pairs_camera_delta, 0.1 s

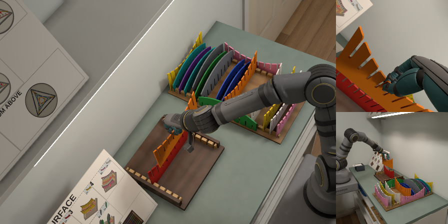R 17 61 1440, 3 44 90, -83 -48 27, 0, tips 13 32 105, 18 44 106, 4 45 105. Base. Camera 1453, -14 -55 -83

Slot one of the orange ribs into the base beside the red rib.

position x=-14 y=+21 z=+2 rotation rx=+0.0 ry=-0.2 rz=+0.0 thumb thumb_x=+2 thumb_y=+13 thumb_z=-4 index index_x=-1 index_y=-9 index_z=-4 middle middle_x=+0 middle_y=-4 middle_z=-2 | base forward=+0 left=+0 turn_left=+0.0
